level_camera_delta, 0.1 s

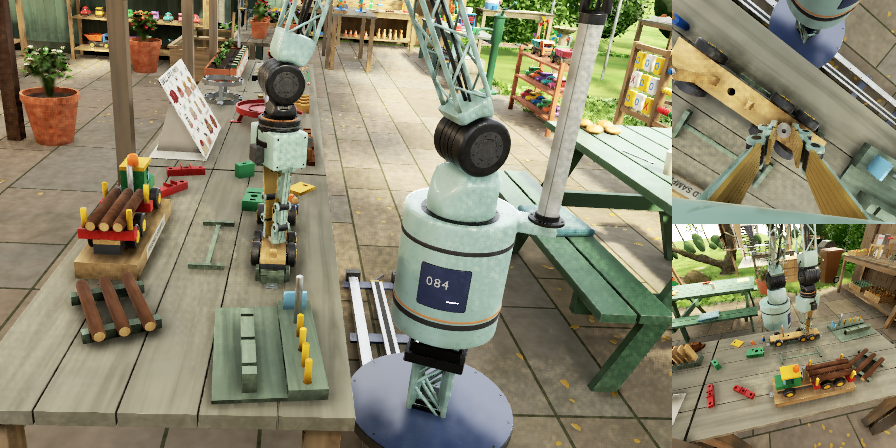R -97 583 1284, 0 100 -1, 52 0 -86, 27. Base. Camera 667, 3 40 92, 100 -7 0

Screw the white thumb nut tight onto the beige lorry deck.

R500501500501500499510 B500500500
